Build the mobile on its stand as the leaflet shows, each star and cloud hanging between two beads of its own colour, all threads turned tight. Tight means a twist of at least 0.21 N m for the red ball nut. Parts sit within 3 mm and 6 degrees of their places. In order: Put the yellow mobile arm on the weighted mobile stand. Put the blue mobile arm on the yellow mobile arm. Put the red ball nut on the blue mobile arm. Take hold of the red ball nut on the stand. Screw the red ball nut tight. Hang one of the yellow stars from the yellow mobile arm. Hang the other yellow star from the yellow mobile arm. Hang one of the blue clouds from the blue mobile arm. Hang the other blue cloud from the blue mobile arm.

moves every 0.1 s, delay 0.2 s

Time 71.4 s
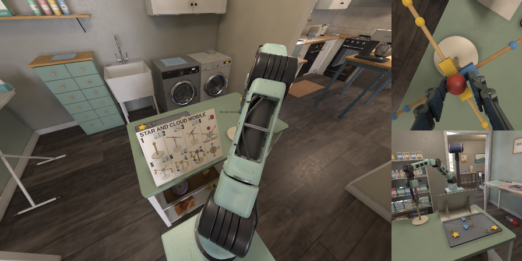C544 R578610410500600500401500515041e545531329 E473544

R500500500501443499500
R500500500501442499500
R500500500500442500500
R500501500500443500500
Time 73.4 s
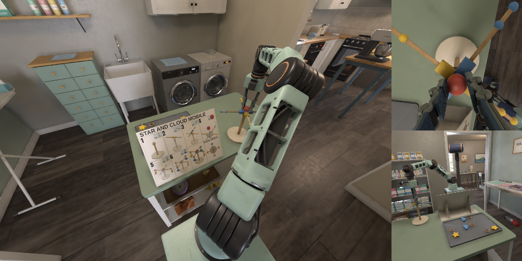C544 R578610410500600500575500434031e556534325 E473544

R500500500500502500500
R500500500500512500500
R500500500500525500500
R500501500500540500500
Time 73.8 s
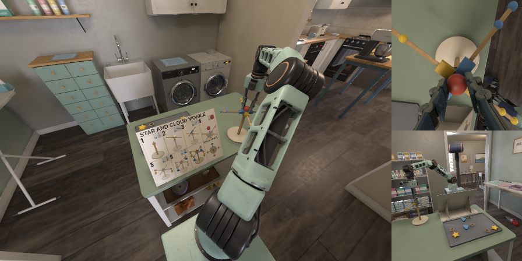C544 R578610410500600500570500428031e556534325 E473544

R500501500500551500500
R500501500500556501500
R500501500500558501500
R500501500500557500500e494499502
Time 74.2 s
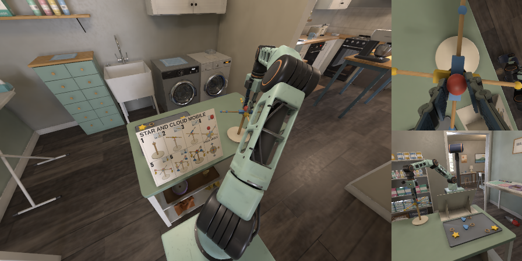C544 R578610410500600500506500400031e552532326 E473544

R500501500500557500500
R500501500500557501500
R500501500500557501500
R500501500499557501500
